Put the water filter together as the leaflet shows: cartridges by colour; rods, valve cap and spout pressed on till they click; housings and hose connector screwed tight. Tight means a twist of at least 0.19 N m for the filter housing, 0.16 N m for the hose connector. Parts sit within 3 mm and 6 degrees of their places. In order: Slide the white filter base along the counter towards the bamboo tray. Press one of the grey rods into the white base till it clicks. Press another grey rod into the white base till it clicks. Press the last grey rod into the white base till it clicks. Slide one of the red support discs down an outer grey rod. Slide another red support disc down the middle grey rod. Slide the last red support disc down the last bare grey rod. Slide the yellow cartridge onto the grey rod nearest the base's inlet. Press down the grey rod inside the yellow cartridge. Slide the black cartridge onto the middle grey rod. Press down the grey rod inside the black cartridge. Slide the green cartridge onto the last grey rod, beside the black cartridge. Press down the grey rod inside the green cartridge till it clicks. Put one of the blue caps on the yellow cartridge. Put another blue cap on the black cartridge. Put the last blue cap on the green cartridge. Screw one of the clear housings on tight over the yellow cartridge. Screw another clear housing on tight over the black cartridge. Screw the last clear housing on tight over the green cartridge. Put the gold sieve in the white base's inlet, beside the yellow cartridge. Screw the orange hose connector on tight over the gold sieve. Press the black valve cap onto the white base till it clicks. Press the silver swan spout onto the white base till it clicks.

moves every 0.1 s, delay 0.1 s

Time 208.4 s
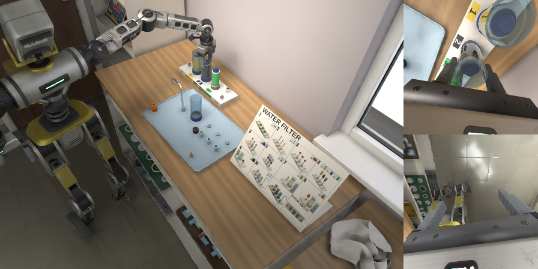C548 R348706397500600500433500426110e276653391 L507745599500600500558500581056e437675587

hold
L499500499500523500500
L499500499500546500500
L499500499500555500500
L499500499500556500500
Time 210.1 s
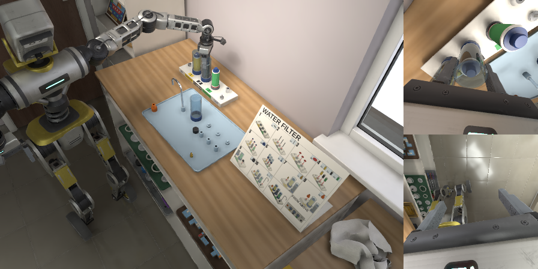C548 R348706397500600500433500426110e276653391 L507745599500600500464500407056e437676587

L499500499500556500500
L499500499500556500500
L499500499500556500500
L499500499500556500500
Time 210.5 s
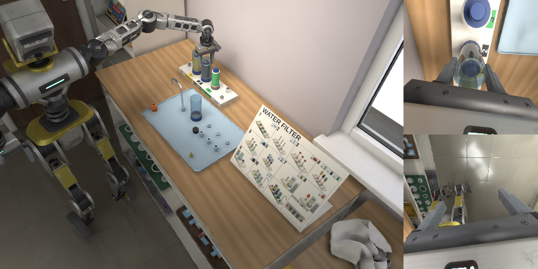C548 R348706397500600500433500426110e276653391 L507746599500600500407500462056e437676587

L499500499500556500500
L499500499500556500500
L499500499500557500500
L499500499500553500500
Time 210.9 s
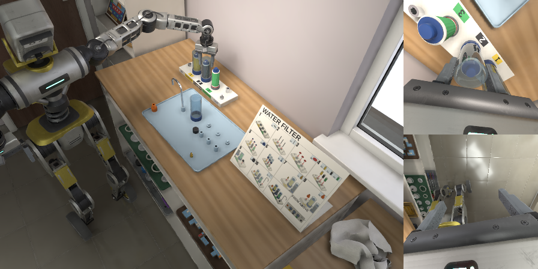C548 R348706397500600500433500426110e276653391 L507746599500600500409500542056e437676587

L499500499500533500500
L499500499500513500500
hold
hold
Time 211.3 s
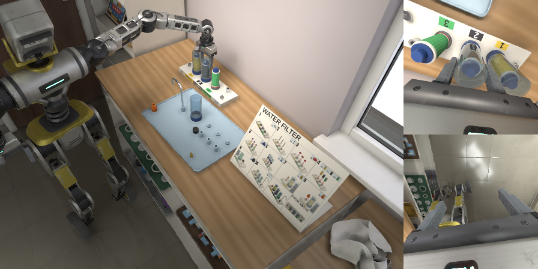C548 R348706397500600500433500426110e276653391 L507746599500600500432500573056e437676587

L499500499500508500500
L499500499500513500500
L499500499500510500500
hold
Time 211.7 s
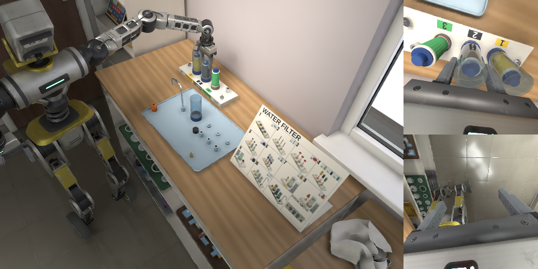C548 R348706397500600500433500426110e276653391 L507746599500600500439500579056e437676587

hold
L499500499500508500500
L499500499500513500500
L499500499500510500500
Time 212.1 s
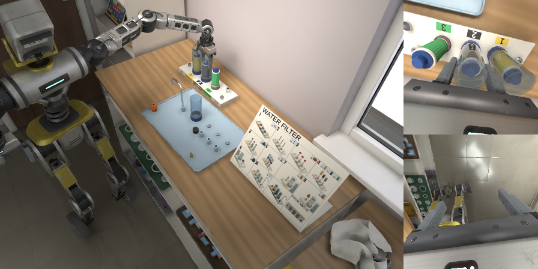C548 R348706397500600500433500426110e276653391 L507746599500600500444500583056e437676587

hold
hold
L499500500500509500500
L499500500500514500500e500504502
